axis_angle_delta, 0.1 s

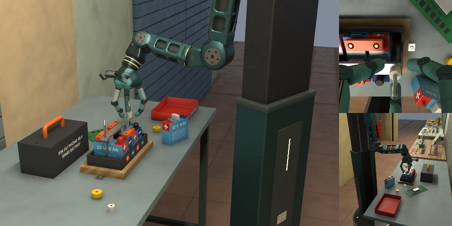R 348 183 915, 0 0 -100, 1 -100 0, 39, tips 0 -28 153, 24 14 152, -24 14 152. Base. Camera -842 1039 1450, 71 -62 -35, -66 -75 0

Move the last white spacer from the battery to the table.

position: -0.2 -0.1 0.0; gripper: 2.2; thumb: 0.0 1.1 0.0; index: -0.9 -0.5 0.0; middle: 0.9 -0.5 0.0
base: 0.0 0.0 0.0
